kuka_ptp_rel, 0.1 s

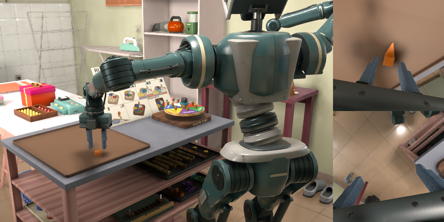R joints -20 128 30 129 122 -72 51, 330 -254 249, 0 0 -100, 0 100 0, 110. L joints 87 124 -109 115 -98 71 -30, 167 552 45, -1 0 -100, -39 -92 0, 41. Torso joints 361. Base. Camera -1065 612 530, 93 -25 -28, -26 -97 -1

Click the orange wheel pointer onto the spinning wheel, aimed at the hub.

L: PTP_REL {A1 -0.07, A2 -0.33, A3 -0.75, A4 -0.30, A5 -0.25, A6 -0.78, A7 0.11}
